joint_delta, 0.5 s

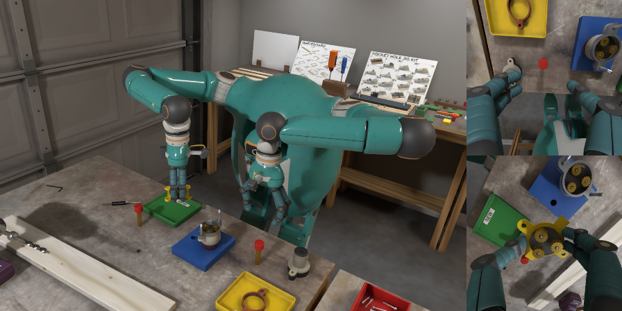R joints 105 50 -76 99 101 -89 30, 458 -81 165, 2 1 -100, 75 66 2, 50, tips 0 -34 145, 12 33 147, -12 34 146. L joints 105 66 -78 116 -76 86 -18, 404 157 166, 1 0 -100, -1 -100 0, 68, tips 0 43 145, 12 -42 147, -12 -42 147. Torso joints 472. Base. Camera 1101 511 721, -75 -48 -45, -56 83 4

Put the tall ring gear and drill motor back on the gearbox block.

R537341485389496511550485t500508498i500493499m500493499 L446674482598486468410501t500500500i500500500m500500500 B500500500
